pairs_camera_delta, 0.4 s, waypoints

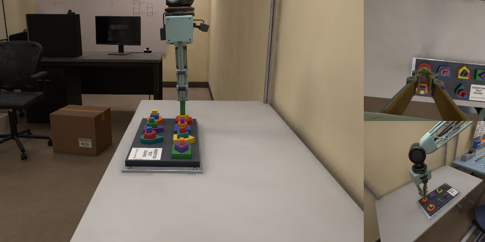R 3 -90 1174, 4 95 30, -5 30 -95, 15. Base. Camera 378, 1 -96 -29

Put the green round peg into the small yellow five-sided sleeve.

position x=+0 y=+9 z=+3 grip=-6 | base forward=+0 left=+0 turn_left=+0.0
